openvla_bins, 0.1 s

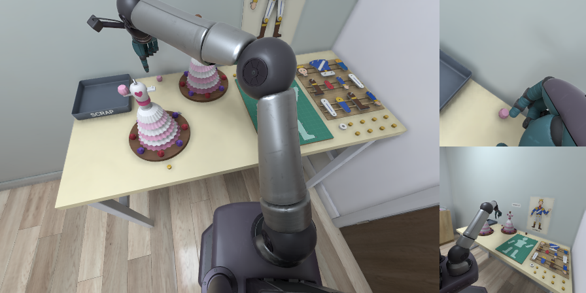R -264 -296 644, -10 54 84, -30 -82 49, 23, tips 15 20 124, 15 73 125, 6 44 74, -10 40 66, -21 39 60. Base. Camera 546, 0 -52 -86

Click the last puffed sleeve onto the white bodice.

128 123 145 127 131 132 61 128 128 128 128 128 128 128 128 128 128 128 128 128 128 128 128 128 128
